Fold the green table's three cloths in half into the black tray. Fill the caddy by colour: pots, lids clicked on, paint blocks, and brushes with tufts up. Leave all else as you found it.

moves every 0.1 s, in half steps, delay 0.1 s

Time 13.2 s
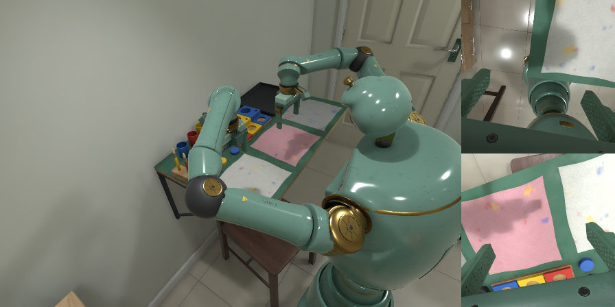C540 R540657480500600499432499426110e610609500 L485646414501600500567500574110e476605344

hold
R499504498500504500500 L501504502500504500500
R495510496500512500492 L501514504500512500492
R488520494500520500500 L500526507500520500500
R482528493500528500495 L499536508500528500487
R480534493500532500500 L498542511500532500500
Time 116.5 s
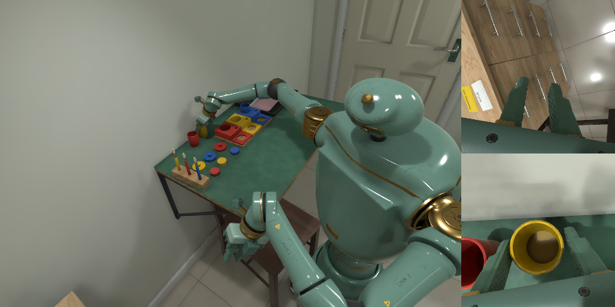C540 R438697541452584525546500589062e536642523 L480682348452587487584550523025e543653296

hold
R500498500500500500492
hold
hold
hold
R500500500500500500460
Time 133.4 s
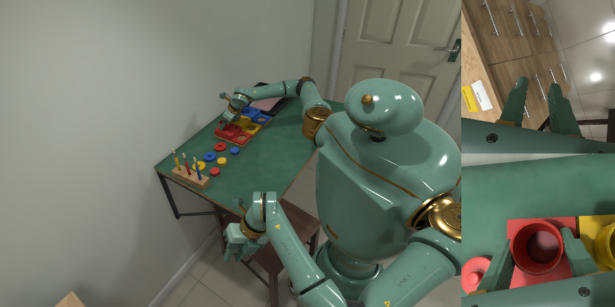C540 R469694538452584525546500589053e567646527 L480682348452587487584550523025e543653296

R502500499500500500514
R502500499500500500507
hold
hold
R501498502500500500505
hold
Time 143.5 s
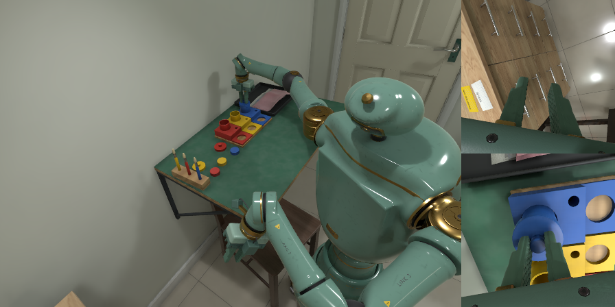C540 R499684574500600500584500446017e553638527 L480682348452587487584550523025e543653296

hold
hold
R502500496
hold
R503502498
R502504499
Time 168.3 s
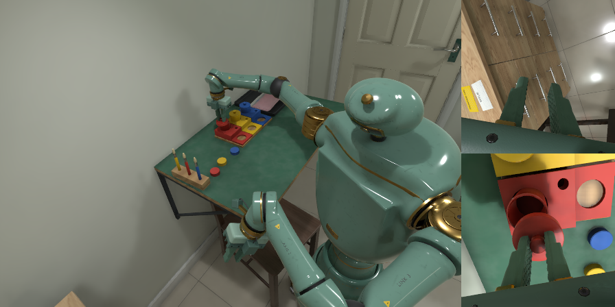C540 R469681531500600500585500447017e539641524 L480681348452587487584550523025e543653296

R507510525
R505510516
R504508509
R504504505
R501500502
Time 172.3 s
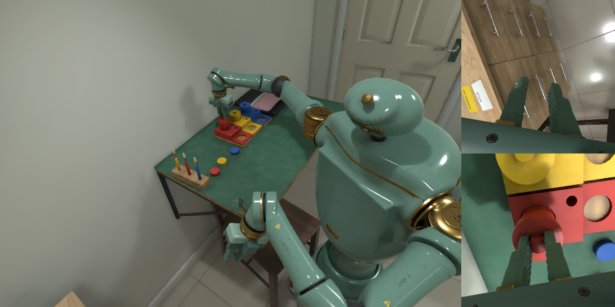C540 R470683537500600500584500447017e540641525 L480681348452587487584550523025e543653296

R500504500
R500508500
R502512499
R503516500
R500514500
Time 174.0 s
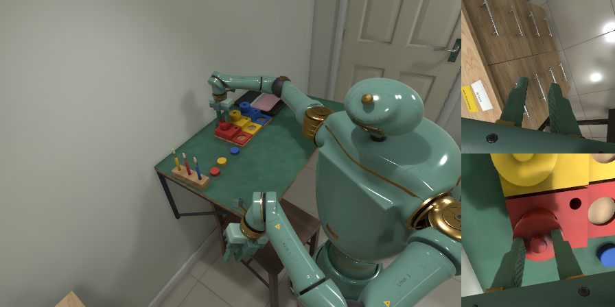C540 R470687537500600500584500447032e541641525 L480682348452587487584550523025e543653296

R502478499
R502474499500500500504
R501476494500500500507
R499486473
R497496450500500500505e498508501
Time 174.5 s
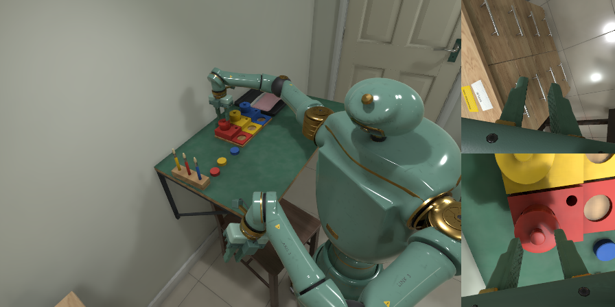C540 R470682536500600500585500447039e541640525 L480681348452587487584550523025e543653296

R496500425e497510500
R493500408500500500505
R492502400
R490504402
R490506404
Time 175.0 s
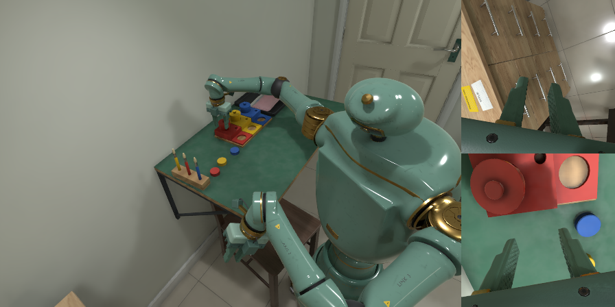C540 R468682513500600501584501446049e537641524 L480681348452587487584550523025e543653296

R489510410499500498504
R487516410
R484522407
R485526408
R486530413
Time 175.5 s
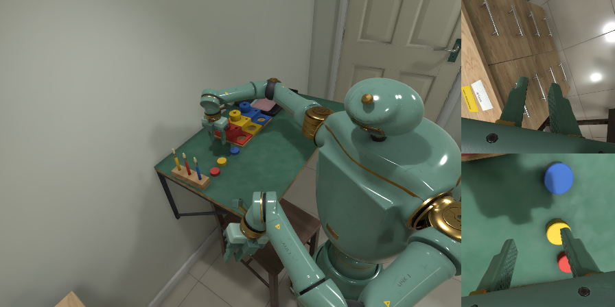C540 R464686491500600501584500446053e529640520 L480682348452587487584550523025e543653296

R485532421
R486534433498500501503
R490532447
R493530460
R497528472
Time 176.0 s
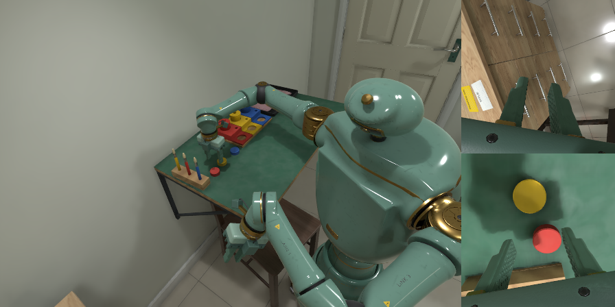C540 R460695471500600500584500446056e518641514 L480682348452587487584550523025e543653296

R495524481e490500493
R497520490e490496493
R500514493
R500506497
hold
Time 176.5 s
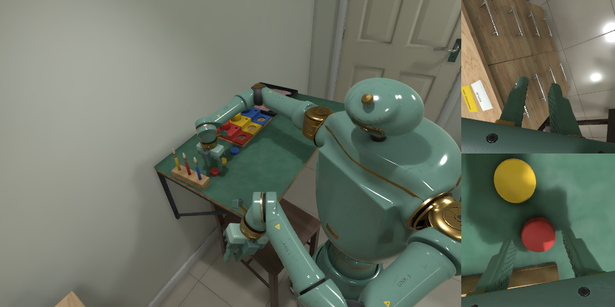C540 R459702466500600500584500446056e515641512 L480682348452587487584550523025e543653296

R501500502
hold
hold
hold
R502502499
R500506500500500500503
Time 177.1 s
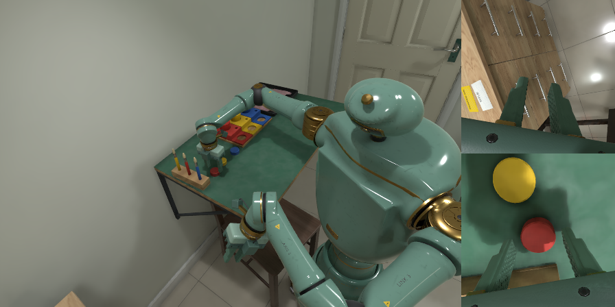C540 R459702466500600500584500446056e515641512 L480682348452587487584550523025e543653296

R500510500
R499514498500500500495
R500514497
R502514499
R500510500
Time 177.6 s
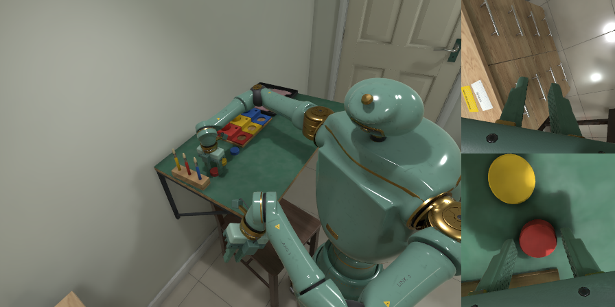C540 R459706466500600500584500446054e514642511 L480682348452587487584550523025e543653296

R500506500
hold
hold
R501500502500500500491
hold
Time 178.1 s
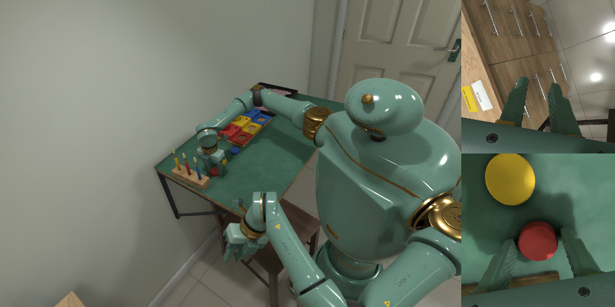C540 R459707466500600500584500446045e514642511 L480682348452587487584550523025e543653296

hold
R502498499500500500460
R502498499500500500460
R500498500501498502490
R500498500501500502490
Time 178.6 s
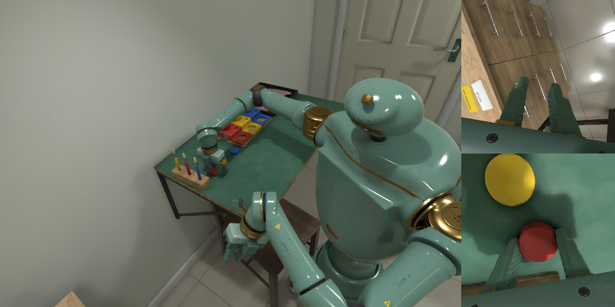C540 R459707466500600500585500447042e514642511 L480682348452587487584550523025e543653296

R502498499500500500490
hold
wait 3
R501490502
R501482502
R504474502
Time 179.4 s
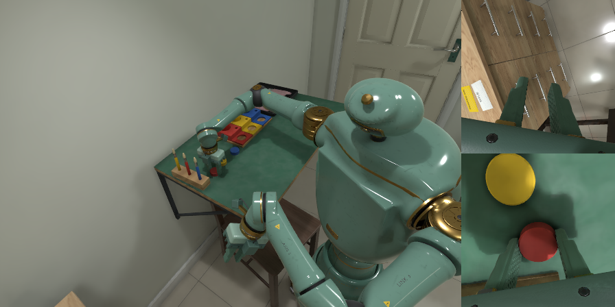C540 R459705466500600500585500447042e514641511 L480682348452587487584550523025e543653296

R505468506500498500500
R511470517500488500500
R519476528500476500500
R527480545500470500500
R534484557500468500500
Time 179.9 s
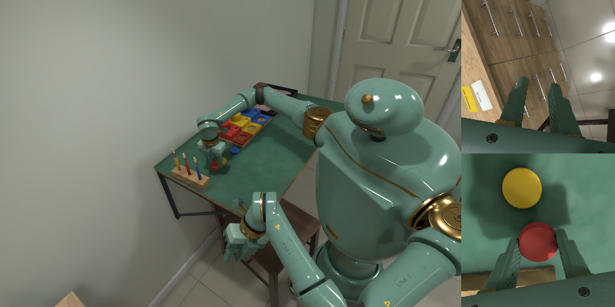C540 R462699470500600500590500457042e521641516 L480682348452587487584550523025e543653296

R538488564500466500500
R540492565502466499500
R535494559502466499500
R530498553502466499500
R530500550500466500500
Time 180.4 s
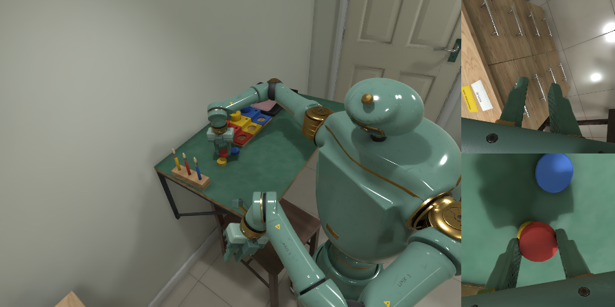C540 R471696485500600500599500485042e533642522 L480682348452587487584550523025e543653296

R532500551500466500500
R532500551500464500500
R530500550502464499500e544506512
R529500548502466499500
R528500547500466500500
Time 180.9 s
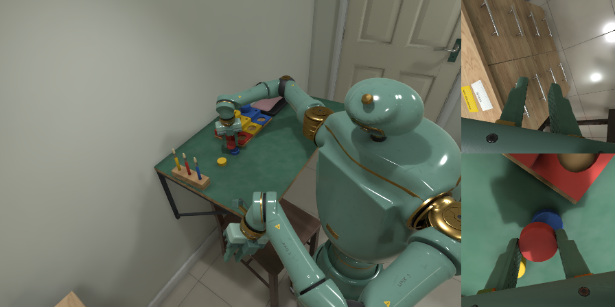C540 R480696501500600500598500521042e549643526 L480681348452587487584550523025e543653296

R528500547500466500500
R527502545500466500500
R524502542500466500500
R522502539501466502500
R519504535503474500500
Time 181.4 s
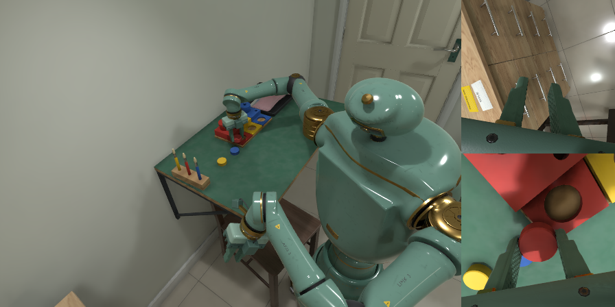C540 R487697513500600500586500551042e559641528 L480682348452587487584550523025e543653296

R517504532502482499500
R513508527
R510512523500498500500e513508500
R508512517
R506508511
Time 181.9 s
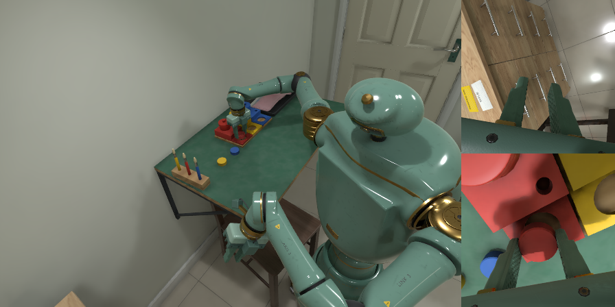C540 R490699520500600500579500561042e562640528 L480682348452587487584550523025e543653296

R504504505
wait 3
R500500500
hold
R500502500
R500504500
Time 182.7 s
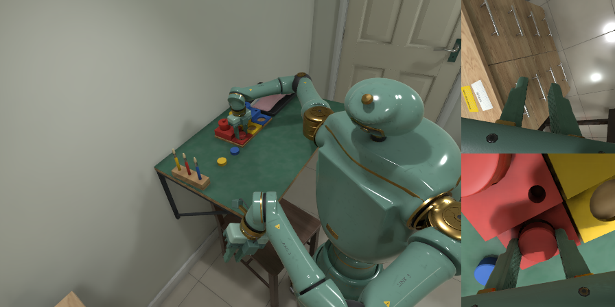C540 R491701521500600500579500561042e563641528 L480682348452587487584550523025e543653296

R500506500
R502506499
R502508499
R502508499
R500504500
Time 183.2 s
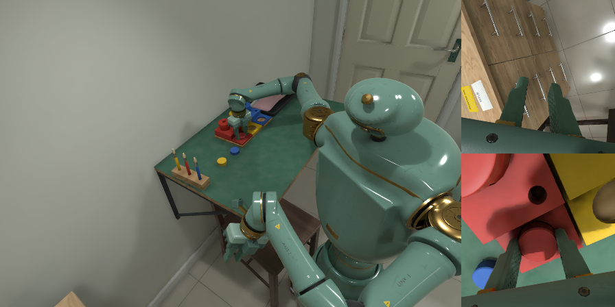C540 R491703521500600500579500561042e563641528 L480682348452587487584550523025e543653296

R500504500
hold
hold
R500502500500498500514
R500498500
hold
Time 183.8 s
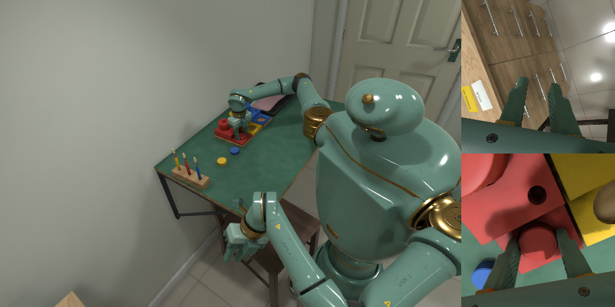C540 R491703521500600500579500561056e563641528 L480682348452587487584550523025e543653296

hold
hold
R501490502
R500480500
R502474499
R499476496
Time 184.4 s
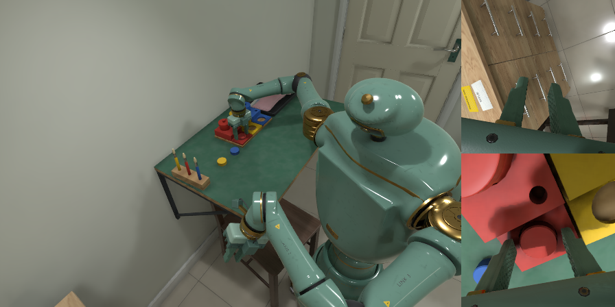C540 R491700521500600500579500561056e563640528 L480681348452587487584550523025e543653296

R489482478
R477490457
R466492438e456508498
R456494426e438510494
R453496422
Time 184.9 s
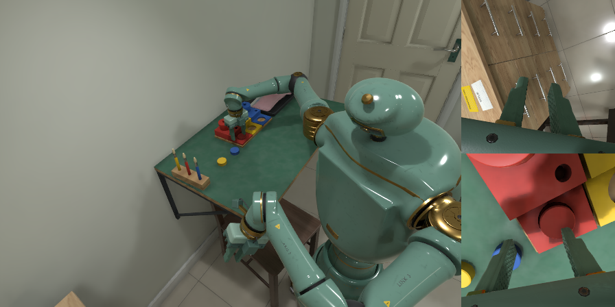C540 R485696511500600500579500561056e553641527 L480681348452587487584550523025e543653296

R456500423
R456502426
R458506429
R460510435
R464514442
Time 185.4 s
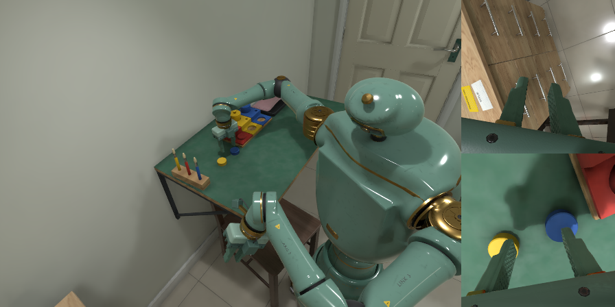C540 R472698491501600500579499561056e535641523 L480682348452587487584550523025e543653296

R473514458
R484514472
R492512483
R497508492
R498504497
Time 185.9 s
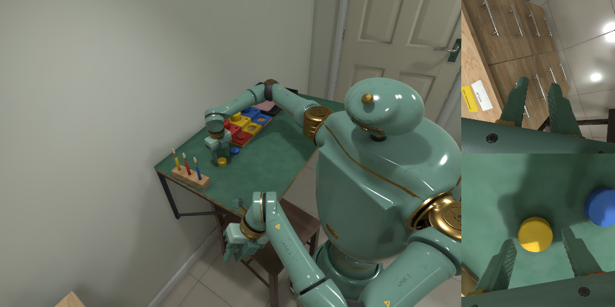C540 R467702482500600500579499561056e528641520 L480681348452587487584550523025e543653296

hold
hold
hold
R502502499
R502506499500500500503
R502510499
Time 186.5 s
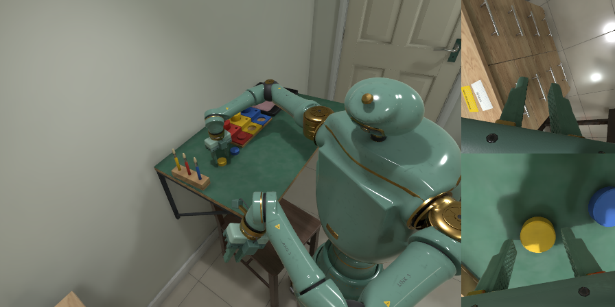C540 R466702482500600500579500561056e528641520 L480682348452587487584550523025e543653296

R500512500500500500495
R500512500
R503512500
R503508500
R500506500
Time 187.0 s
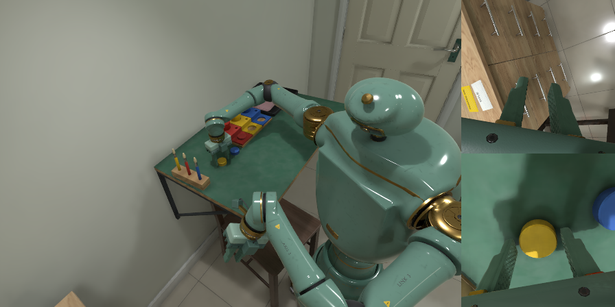C540 R467706482500600500579500561054e527642519 L480682348452587487584550523025e543653296

hold
hold
R502498499500500500492
hold
hold
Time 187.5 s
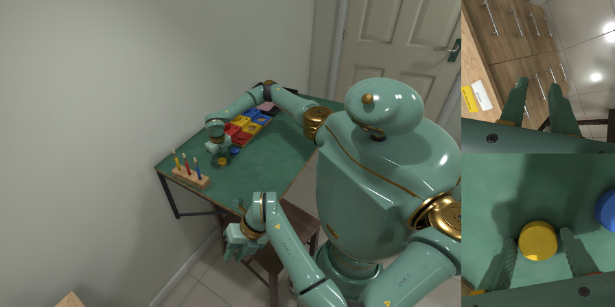C540 R467706481500600500579500561046e527642519 L480682348452587487584550523025e543653296

hold
R501498502500500500460
R501498502500500500460
R500500500498500501490
R500500500498500501490
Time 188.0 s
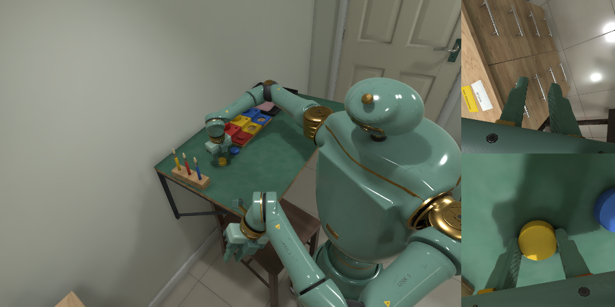C540 R466706482500600500579500561041e527642519 L480682348452587487584550523025e543653296

R502498499500500500490
hold
R500500500
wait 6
R501500502
hold
hold
R503492500
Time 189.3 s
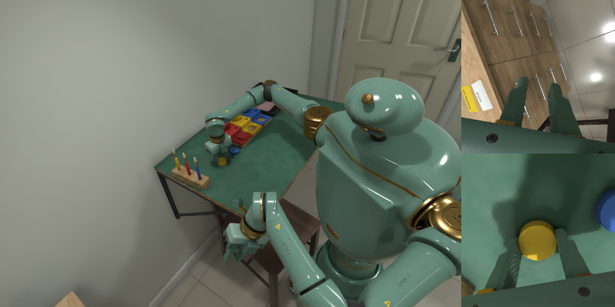C540 R466706482500600500579500561041e527642519 L480682348452587487584550523025e543653296

R504484502
R505474506
R507470510
R515470519
R523472533
